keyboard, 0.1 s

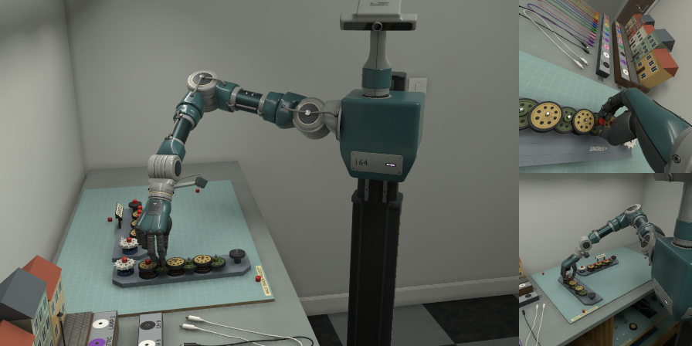R -252 630 1227, 0 100 0, -18 0 -98, 15, tips 14 31 124, 24 60 126, 7 61 125, -10 41 62, -21 39 56. Base. Camera 702, 0 32 95, 100 1 0

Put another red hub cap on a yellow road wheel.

> d1 r6 z8
